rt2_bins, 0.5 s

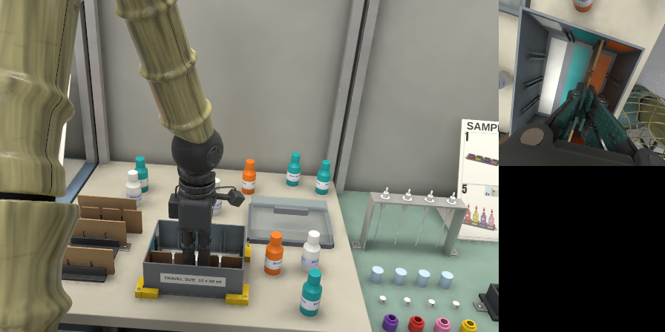R 490 -505 59, 0 -1 -100, -93 37 0, 2. Camera -192 -316 639, 81 -34 -47, -35 -93 7

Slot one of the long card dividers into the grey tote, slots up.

0 128 128 127 128 128 128 224
